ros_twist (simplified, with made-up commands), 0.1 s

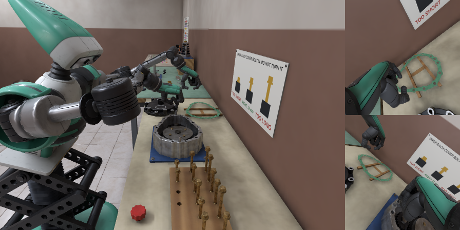R 538 109 113, 27 14 -95, 93 23 29, 0, tips 21 44 80, 17 48 124, 6 43 74, -10 40 66, -22 39 60. L 630 347 120, -1 1 -100, -100 0 1, 12, tips 17 -28 106, 17 -67 107, 6 -44 75, -10 -40 66, -21 -39 60. Base. Camera 485 -762 429, 4 92 -38, 100 -4 1

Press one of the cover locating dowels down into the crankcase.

right_twist: {linear: {x: 0.003, y: -0.010, z: -0.006}, angular: {x: 0.00, y: 0.00, z: 0.00}}
right_gripper: {position: 0.000}
right_thumb: {thumb_x: 0.000, thumb_y: 0.000, thumb_z: 0.000}
right_index: {index_x: 0.000, index_y: 0.000, index_z: 0.000}
right_middle: {middle_x: 0.000, middle_y: 0.000, middle_z: 0.000}
right_ring: {ring_x: 0.000, ring_y: 0.000, ring_z: 0.000}
right_little: {little_x: 0.000, little_y: 0.000, little_z: 0.000}
left_twist: {linear: {x: 0.000, y: 0.000, z: 0.000}, angular: {x: 0.00, y: 0.00, z: 0.00}}
left_gripper: {position: 0.012}
left_thumb: {thumb_x: 0.000, thumb_y: 0.000, thumb_z: 0.000}
left_index: {index_x: 0.000, index_y: 0.000, index_z: 0.000}
left_middle: {middle_x: 0.000, middle_y: 0.000, middle_z: 0.000}
left_ring: {ring_x: 0.000, ring_y: 0.000, ring_z: 0.000}
left_little: {little_x: 0.000, little_y: 0.000, little_z: 0.000}
cmd_vel: {linear: {x: 0.000, y: 0.000}, angular: {z: 0.00}}
